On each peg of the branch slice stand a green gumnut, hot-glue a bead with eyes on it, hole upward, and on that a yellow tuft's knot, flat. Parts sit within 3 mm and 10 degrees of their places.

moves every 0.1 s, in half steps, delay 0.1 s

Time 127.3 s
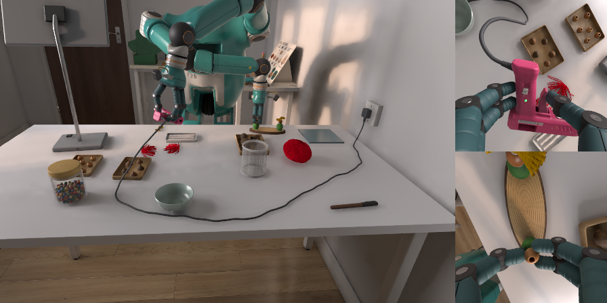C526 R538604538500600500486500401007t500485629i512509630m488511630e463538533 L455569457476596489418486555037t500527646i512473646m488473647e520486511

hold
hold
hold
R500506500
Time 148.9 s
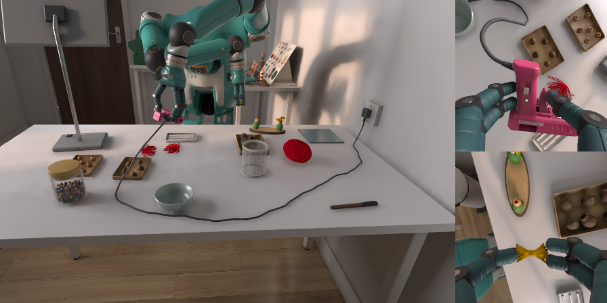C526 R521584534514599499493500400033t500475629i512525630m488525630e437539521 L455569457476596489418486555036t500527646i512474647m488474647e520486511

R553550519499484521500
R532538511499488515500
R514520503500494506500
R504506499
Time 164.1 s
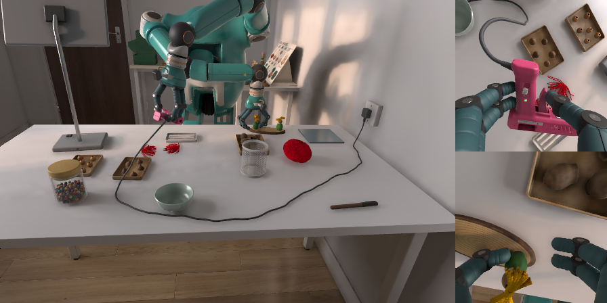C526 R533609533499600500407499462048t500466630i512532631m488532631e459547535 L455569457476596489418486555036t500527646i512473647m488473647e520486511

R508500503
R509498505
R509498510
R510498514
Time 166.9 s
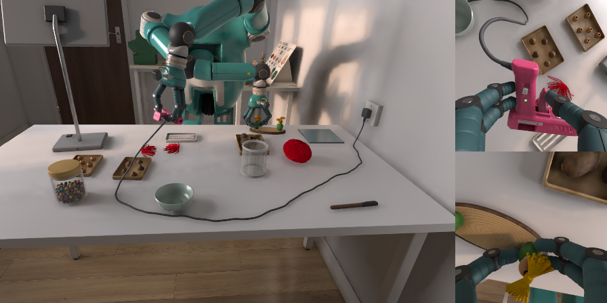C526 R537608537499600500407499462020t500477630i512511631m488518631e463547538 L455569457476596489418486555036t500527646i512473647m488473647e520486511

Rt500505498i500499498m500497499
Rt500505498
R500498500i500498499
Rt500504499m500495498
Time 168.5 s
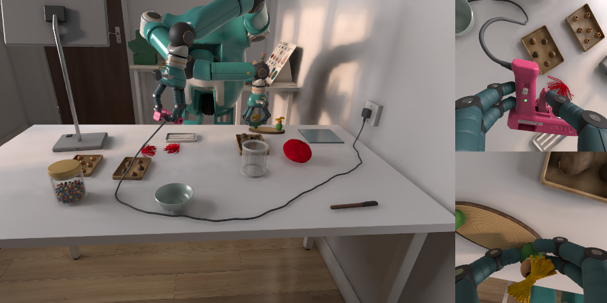C526 R536608538499600500407499462017t500480629i512511630m488518631e462547537 L455569457476596489418486555036t500527646i512473647m488473647e520486511

hold
R497502501
hold
R500502500
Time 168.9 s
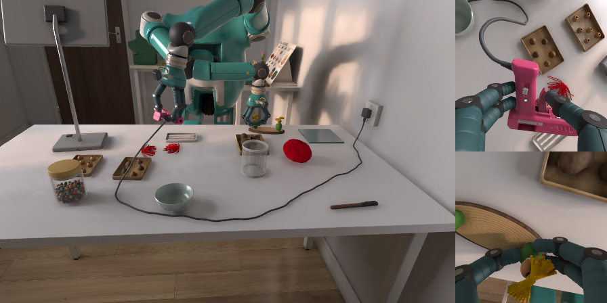C526 R536608538499600500407499462017t500480629i512511630m488518631e462547537 L455569457476596489418486555036t500527646i512473647m488473647e520486511

R500502500
R500504500
hold
R500502500
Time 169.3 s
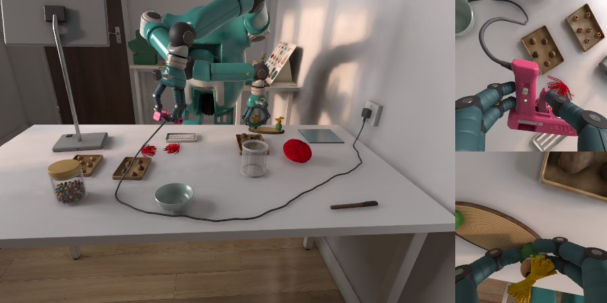C526 R536608538499600500407499462017t500480629i512510630m488518631e461548537 L455569457476596489418486555036t500527646i512473647m488473647e520486511

R500500500
hold
hold
Ri500499500m500494497
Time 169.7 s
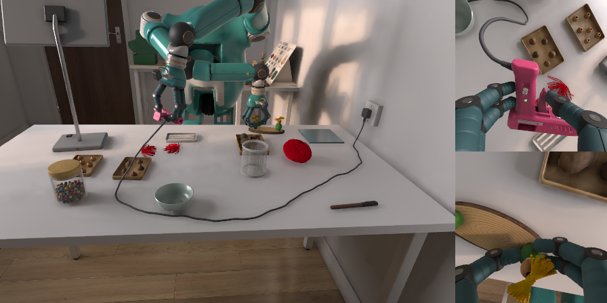C526 R536608538499600500407499462017t500480629i512510630m488517631e461548537 L455569457476596489418486555036t500527646i512473647m488473647e520486511

hold
hold
R500498500
R500496500500498500500
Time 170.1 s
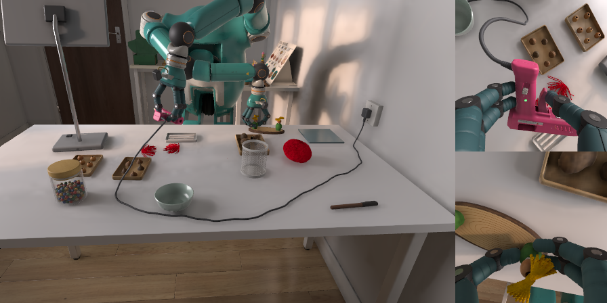C526 R536608538499600500407499462017t500480630i512510630m488517630e461548537 L455569457476596489418486555036t500527646i512473647m488473647e520486511

R500496500500488500500
R502498501500476500500
R502500501500460500500
R501500503500446500500
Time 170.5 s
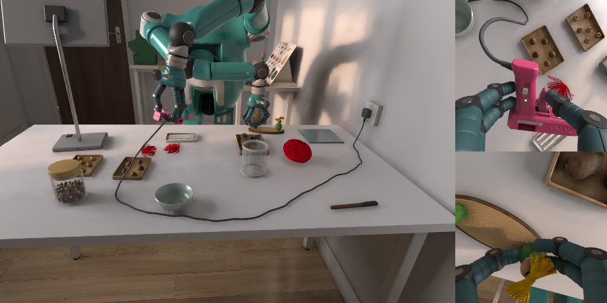C526 R536608538499600500413499451016t500480630i512510630m488517630e462547537 L455569457476596489418486555036t500527646i512473647m488473647e520486511

R501500503500432500500
R504500501502424501500
R503500503502422501500t500505498e505480493
R501500504500422500500i500499500m500494497
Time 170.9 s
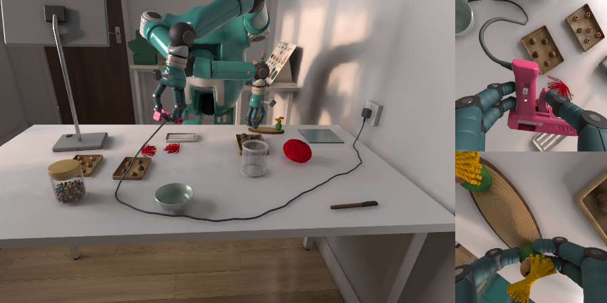C526 R536608539499600500456500410016t500480630i512510630m488517630e462544535 L455569457476596489418486555036t500527646i512473647m488473647e520486511

R501500503500420500500m500493497
R501500503502420501500t500506497
R501500504502420501500
R499500504500422500500
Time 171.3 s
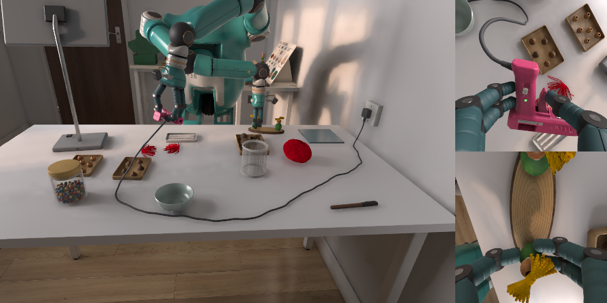C526 R537608539500600500507500400016t500480630i512510630m488517630e463542535 L455569457476596489418486555036t500527646i512473647m488473647e520486511

R499500504500422500500e502484494
R499500502500420500500
R497500501500420500500
R497500503499420502500
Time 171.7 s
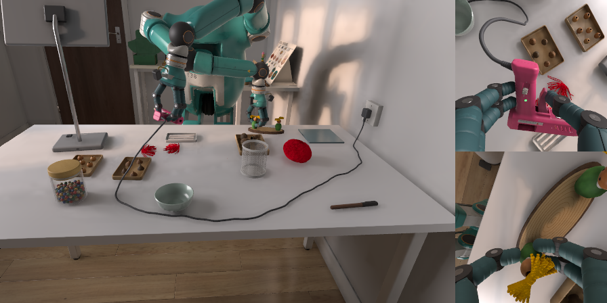C526 R537608540500600500562500421016t500480629i512510630m488517630e463539534 L455569457476596488418486555036t500527646i512473647m488473647e520486511

R497500503501420503500
R497500503502420501500e500486494
R497500501500422500500
R497500501500424500500
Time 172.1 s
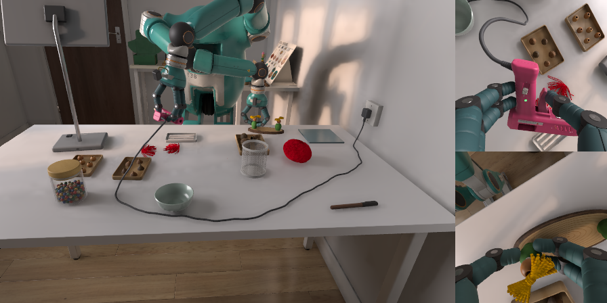C526 R536608540500600500595500470016t500480629i512510630m488517630e463537533 L455569457476596489418486555036t500527646i512473647m488473647e520486511

R497500501502428501500
R496500501502438501500
R496500499500454500500
R498500499500468500500t500505498
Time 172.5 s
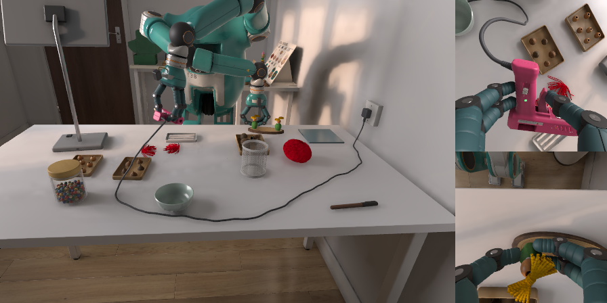C526 R535608541500600500598500519016t500480629i512510630m488517630e462535532 L455569457476596489418486555036t500527646i512473647m488473647e520486511

R500500500499482502500t500504498m500494497
hold
hold
hold
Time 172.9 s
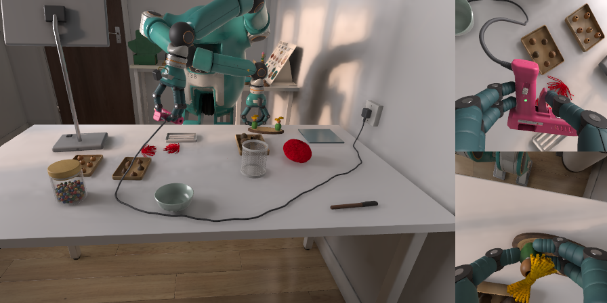C526 R535608540500600500595500530016t500480630i512510630m488517630e462535532 L455569457476596489418486555036t500527646i512473647m488473647e520486511

hold
R501500498
R503500497
hold
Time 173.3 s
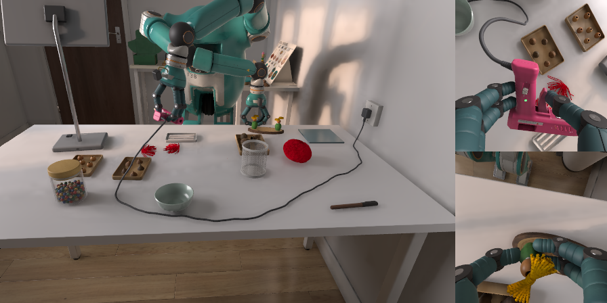C526 R535608540500600500595500530016t500480630i512510630m488517630e463535532 L455569457476596489418486555036t500527646i512473647m488473647e520486511

hold
R500502500
hold
R500502500
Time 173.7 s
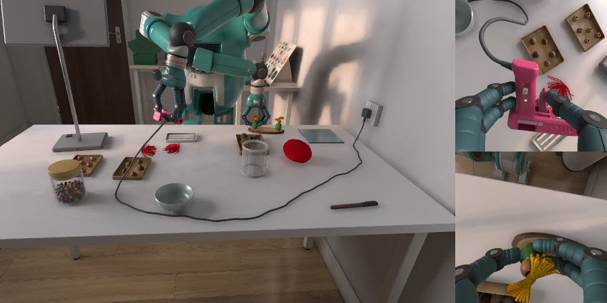C526 R535608540500600500595500530016t500480630i512510630m488517630e463535532 L455569457476596489418486555036t500527646i512473647m488473647e520486511

R500502500
R500504500
R500500500
hold
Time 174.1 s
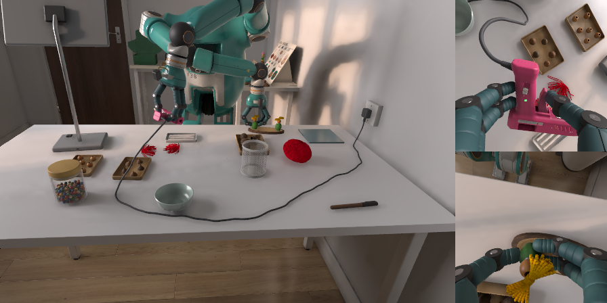C526 R535608540500600500595500530016t500480629i512510630m488517630e463535532 L455569457476596489418486555036t500527646i512473647m488473647e520486511

hold
hold
hold
hold
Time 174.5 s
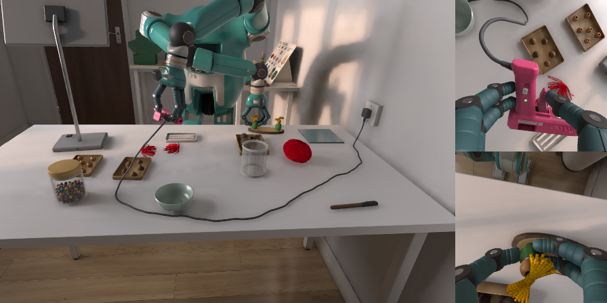C526 R535608540500600500595500530016t500480629i512510630m488517630e463535532 L455569457476596489418486555036t500527646i512473647m488473647e520486511

Rt500503498i500500501m500496498
Rt500501500i500500501m500499500
Rt500499500i500501500m500501500
Rt500497500i500503500m500503500
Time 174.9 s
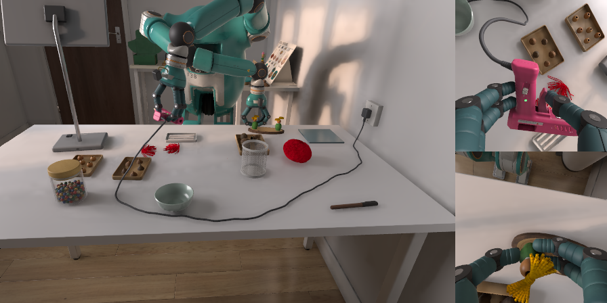C526 R535608540500600500595500530017t500479630i512510631m488517630e463535532 L455569457476596489418486555036t500527646i512473647m488473647e520486511

Rt500496500i500504500m500504500
Rt500495500i500508500m500506500
Rt500488500i500519500m500513501
Rt500490500i500518500m500511500
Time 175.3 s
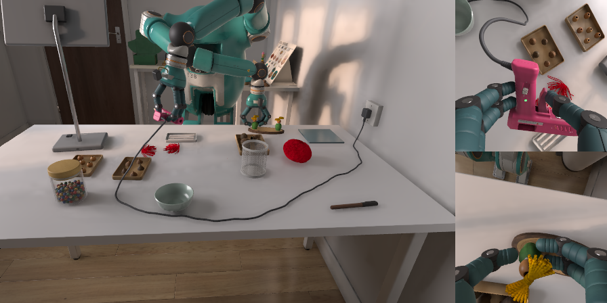C526 R535608540500600500595500530030t500473630i512518631m488524631e463535532 L455569457476596489418486555036t500527646i512473647m488473647e520486511

Rt500493501
hold
hold
Rt500501499
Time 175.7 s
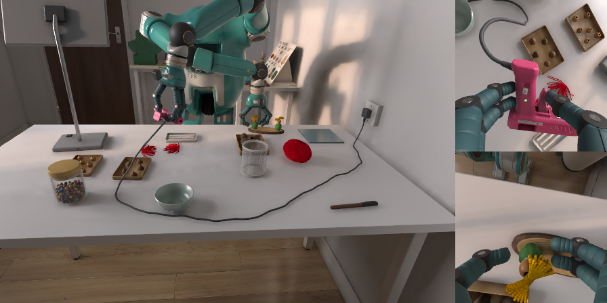C526 R535608540500600500595500530048t500466630i512531631m488532631e463535532 L455569457476596489418486555036t500527646i512473647m488473647e520486511

R500498500
hold
hold
hold
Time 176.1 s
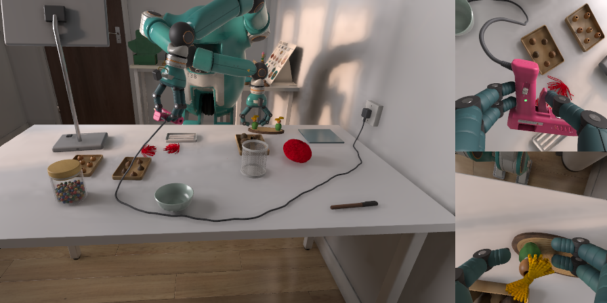C526 R535608540500600500595500530047t500467629i512532631m488532630e463535532 L455569457476596489418486555036t500527646i512473647m488473647e520486511

R500494500501508498500
R500488500501518498500
R500480500500526500500
R500476500500534500500
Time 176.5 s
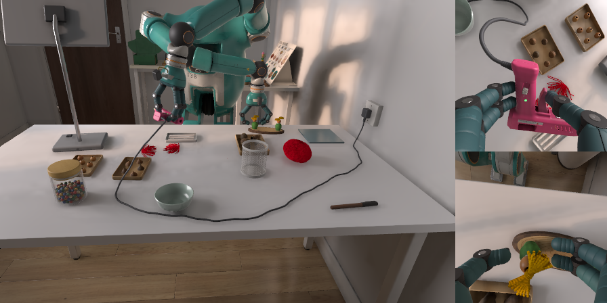C526 R535606540500600500598500519047t500467629i512532631m488532630e462534531 L455569457476596489418486555036t500527646i512473647m488473647e520486511

R500474500500538500500
R500476500500538500500
R500478500500538500500
R500478500500538500500
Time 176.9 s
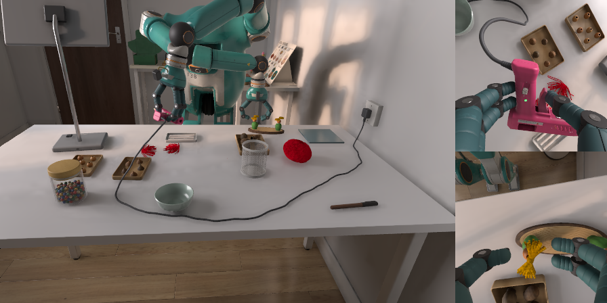C526 R535601540501600500600499493047t500467629i512532631m488532630e462533531 L455569457476596489418486555036t500527646i512473647m488473647e520486511

R500478500500536500500
R500480500500536500500
R500484500500538500500
R500486500500538500500e499490497
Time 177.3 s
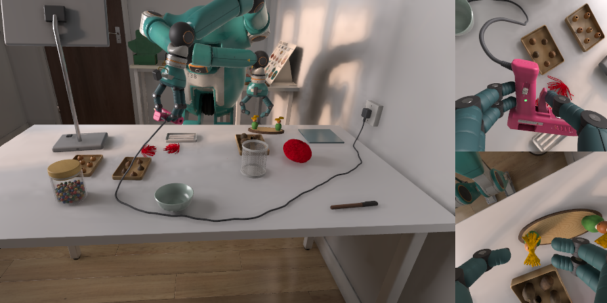C526 R535596540500600500594500466047t500467629i512532631m488532630e461532530 L455569457476596489418486555036t500527646i512473647m488473647e520486511

R498488499500538500500
R496490499498538499500
R494490498498538499500
R496490499500536500500
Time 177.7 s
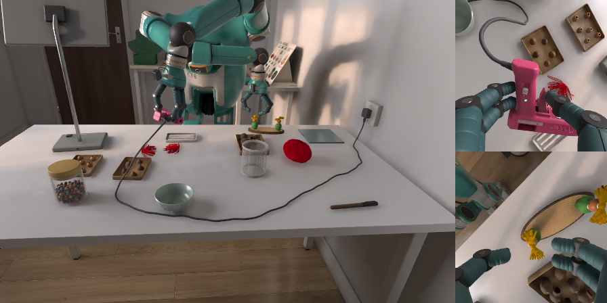C526 R535593540500600499578499437047t500467629i512532631m488532630e461531529 L455569457476596489418486555036t500527646i512473647m488473647e520486511

R496490499500536500500
R496492499500538500500
R497492497500538500500
R497492497500538500500
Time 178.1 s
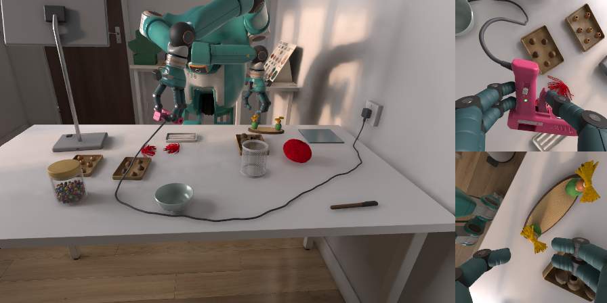C526 R534592539500600500560500420047t500467629i512532631m488532630e460531529 L455569457476596489418486555036t500527646i512473647m488473647e520486511

R496490499500538500500
R496490499500536500500
R498492499500528500500
R498496499500520500500
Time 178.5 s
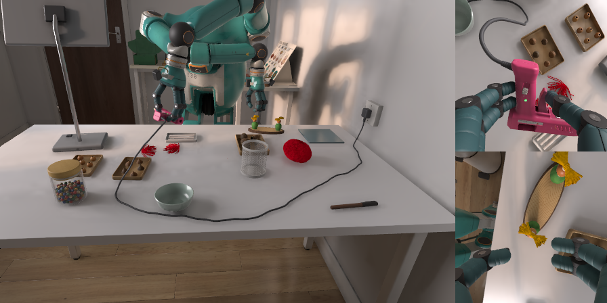C526 R533590539500600500534500406047t500467629i512532631m488532630e459532529 L455569457476596489418486555036t500527646i512473647m488473647e520486511

R500498500500510500500
hold
hold
hold
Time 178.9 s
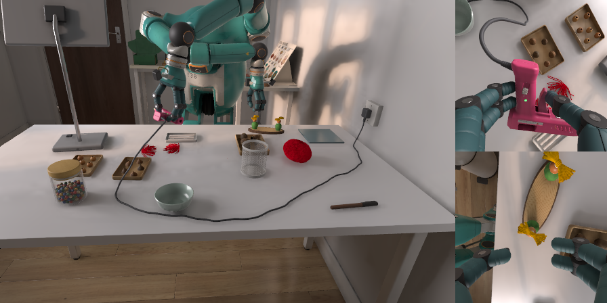C526 R533589539500600500530500405047t500467629i512532631m488532630e459532529 L455569457476596489418486555036t500527646i512473647m488473647e520486511

R500500481500504494500 L506500500501500496500
R500500460503508486500e472502484 L515502499502500494500
R499502436505514480500e457506478 L524510498505498493500
R502504422507516475500e452514479 L533518497506498489500
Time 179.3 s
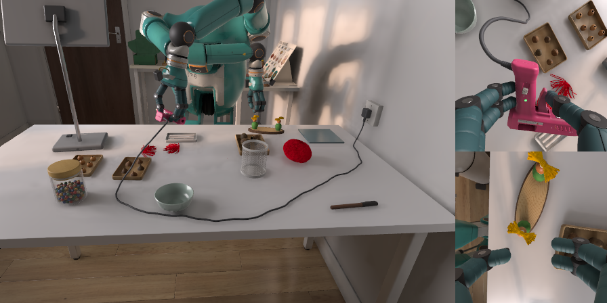C526 R533589533506600501526499403047t500467629i512532631m488532630e456533527 L457570457478597489417487555036t500527646i512473647m488473647e520486511

R505504421506516472500 L536524496506498489500
R507500426504518470500 L535526498505498491500
R509500433504518470500 L535532498503500492500
R509502439504518472500 L534536499503500492500
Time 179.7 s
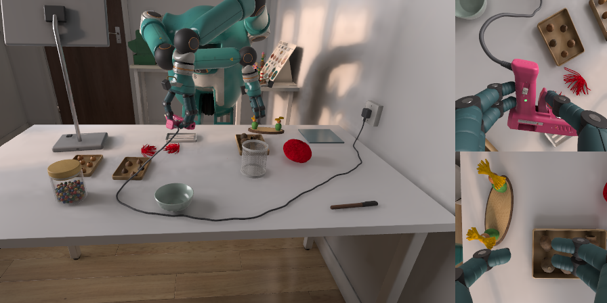C526 R535590516527596503512500401047t500467629i512532631m488532630e446536523 L465576456485599493415491553036t500527646i512473647m488473647e521488510

R510500448501518473500 L532536499505498493500
R512500455500518470500 L530534498504498495500
R513498462498518470500 L530538498502498494500
R516498472499518472500 L529538497503498492500
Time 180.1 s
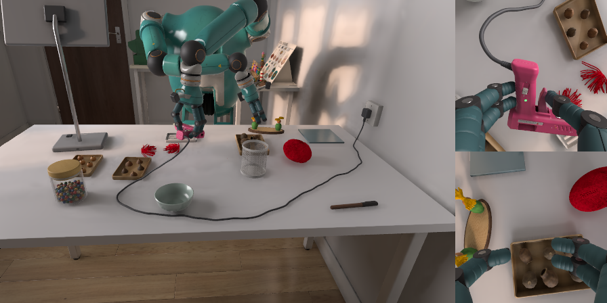C526 R538590505547588499499500400047t500467629i512532631m488532630e439542523 L472584456490599495415494552036t500527646i512473647m488473647e523493509

R518498479497518471500 L526540499505500493500
R520500486496518471500 L524540498504500495500
R522498493496518471500e478536513 L523542500502498494500
R522496499496516471500 L520542499502498494500
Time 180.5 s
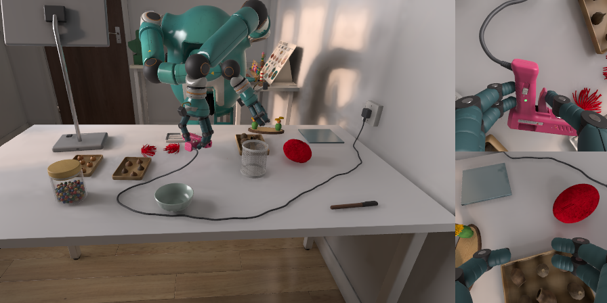C526 R542589500564576490485499401047t500467629i512532631m488532630e433550525 L478593456495600498414497551036t500527646i512473647m488473647e523499508

R523496508496516471500 L517544500504498495500
R525496513493518472500 L513542498504498495500
R522496514494514476500 L509536499501500496500
R517496512495510483500 L506526502501500496500
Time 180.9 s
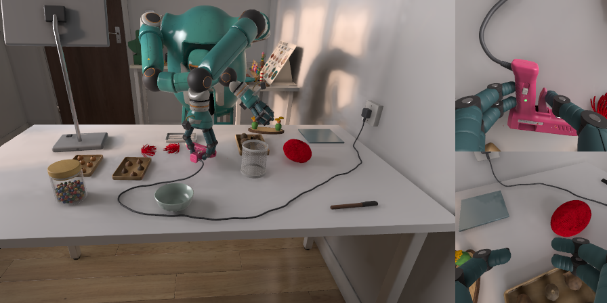C526 R548588502576561478472500404047t500467629i512532631m488532630e431559530 L482602455499600500413499550036t500527646i512473647m488473647e522506507

L502512501
R503500503499502497500
R500500500
R500500500
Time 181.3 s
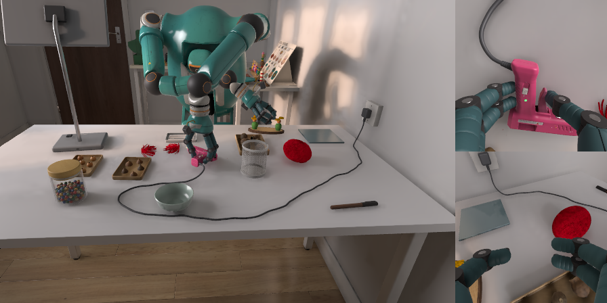C526 R549587503579556474469500405047t500467629i512532631m488532630e431564534 L482605456500600500413500550036t500526646i512473647m488473647e521509507

L500500500
L500504500
L500506500
L500508500
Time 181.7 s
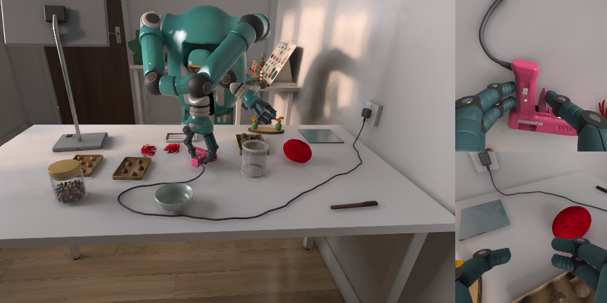C526 R549587503579556474469500405047t500467629i512532631m488532630e431564534 L482605456500600500413500550036t500526646i512473647m488473647e521509507

L500508500
L500508500
L500508500
L500510500
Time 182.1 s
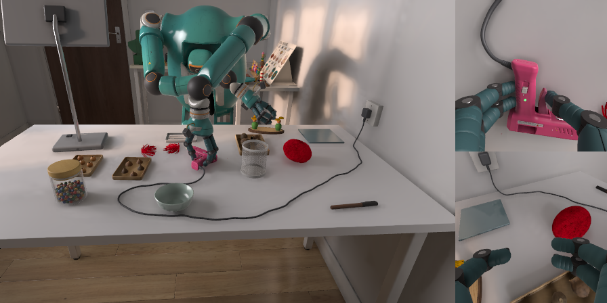C526 R549587503579556474469500405047t500467629i512532631m488532630e431564534 L482607455500600500413500550036t500526646i512473647m488473647e520511507

L500510500
L500510500
L500498500
hold
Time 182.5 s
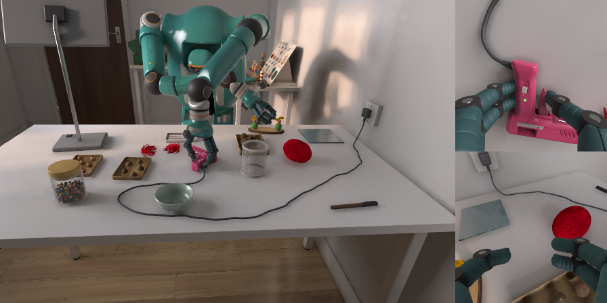C526 R549587503579556474469500405047t500467629i512532631m488532630e431564534 L482608455500600500413500550036t500526646i512473647m488473647e520512507

L500500500
hold
hold
hold
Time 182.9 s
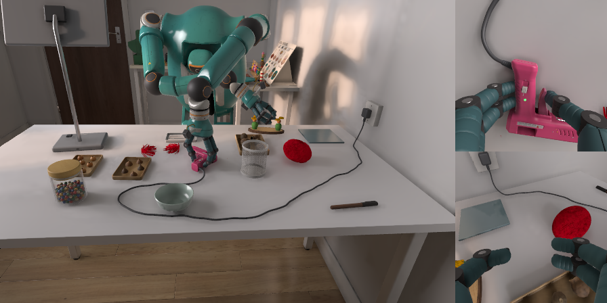C526 R549587503579556474469500405047t500467629i512532631m488532630e431564534 L482608455500600500413500550036t500526646i512473647m488473647e520512507

Lt500495499i500505499m500505500
Lt500499500i500501500m500501500
Lt500501500i500499500m500499500
Lt500501500i500498500m500498500
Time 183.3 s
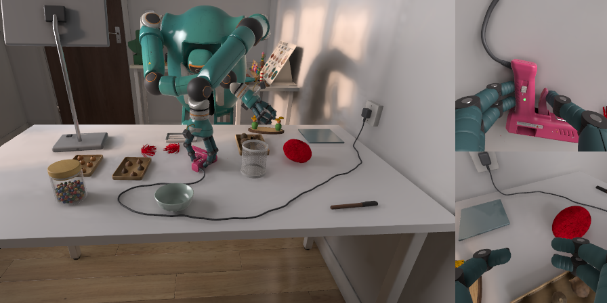C526 R549587503579556474469500405047t500467629i512532631m488532630e431564534 L482608456500600500413500550042t500530646i512470648m488471648e520512507

Lt500501499i500498499m500498499
Lt500503499i500496499m500496499
Lt500510499i500490499m500490499
Lt500511499i500492499m500492499
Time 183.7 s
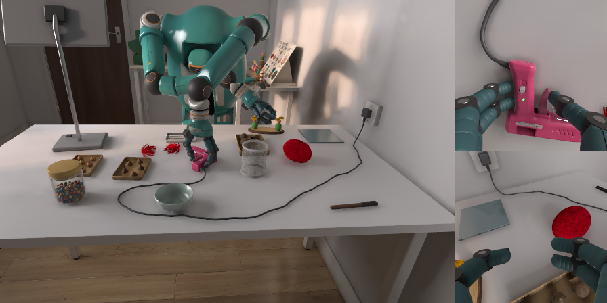C526 R549587503579556474469500405047t500467629i512532631m488532630e431564534 L482608455500600500413500550047t500532646i512467647m488468647e520512507

Lt500507500i500496500m500495500
Lt500502500m500499500
Lt500499500
hold
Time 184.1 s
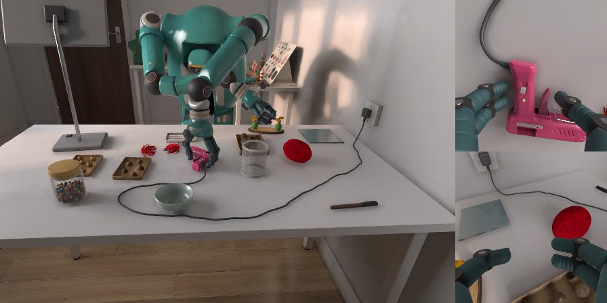C526 R549587503579556474469500405047t500467629i512532631m488532630e431564534 L482608455500600500413500550062t500540645i512461647m488462647e520512507

L500498500t500499500
hold
L500496500
L500488500
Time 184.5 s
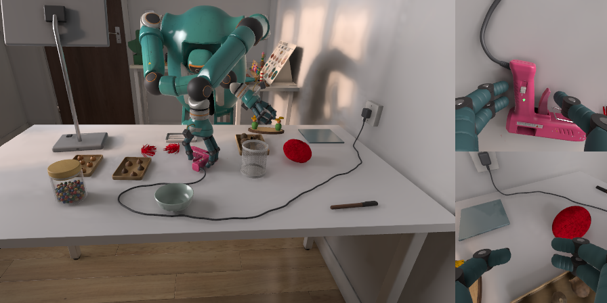C526 R549587503579556474469500405047t500467629i512532631m488532630e431564534 L482607455500600500413500550061t500539645i512462647m488462647e520512507

L500476500
L500462500
L500452500
L500448500
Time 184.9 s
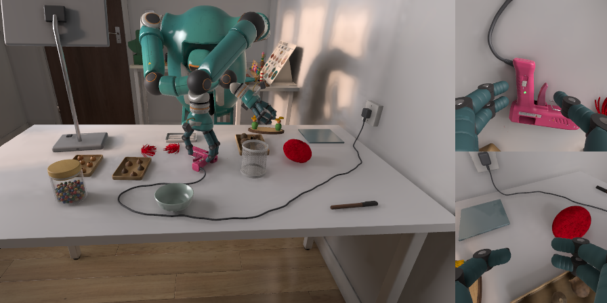C526 R549587503579556474469500405047t500467629i512532631m488532630e431564534 L482600455500600500413500550061t500539645i512462647m488462647e522505507

L500452500
L500464500
L500476500
hold
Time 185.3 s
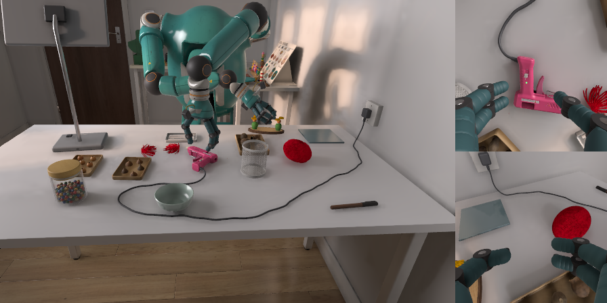C526 R549587503579556474469500405047t500467629i512532631m488532630e431564534 L482592455500600500413500550061t500539645i512462647m488462647e523500507

L500496500
hold
hold
hold
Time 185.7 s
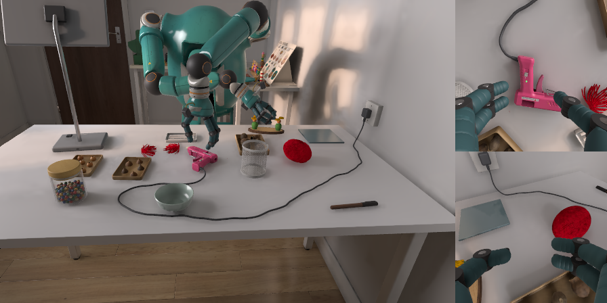C526 R549587503579556474469500405047t500467629i512532631m488532630e431564534 L482591455500600500413500550061t500539645i512462647m488462647e524499507

hold
hold
hold
hold
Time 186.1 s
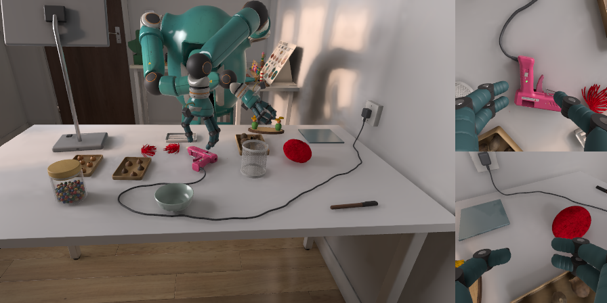C526 R549587503579556474469500405047t500467629i512532631m488532630e431564534 L482591455500600500413500550061t500539645i512462647m488462647e524499507

hold
hold
hold
hold
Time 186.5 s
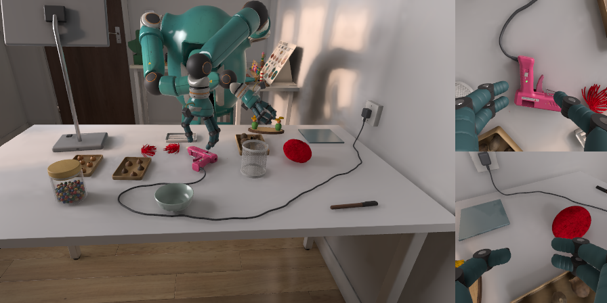C526 R549587503579556474469500405047t500467629i512532631m488532630e431564534 L482591455500600500413500550061t500539645i512462647m488462647e524499507

hold
hold
hold
